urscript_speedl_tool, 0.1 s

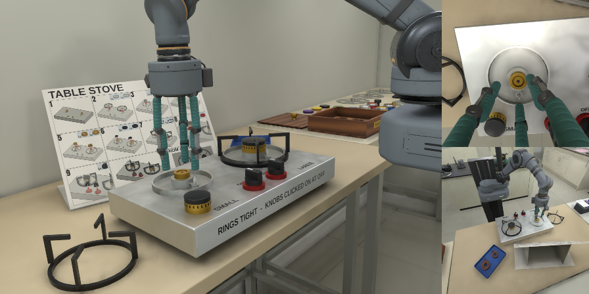R -90 228 725, -1 100 -1, 9 1 100, 52. Camera 356, -1 27 96, 100 5 0

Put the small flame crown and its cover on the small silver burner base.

speedl(in_tool([-0.061, -0.206, -0.009, 0.01, 0.02, -1.22]), a=5)
rq_move(117)
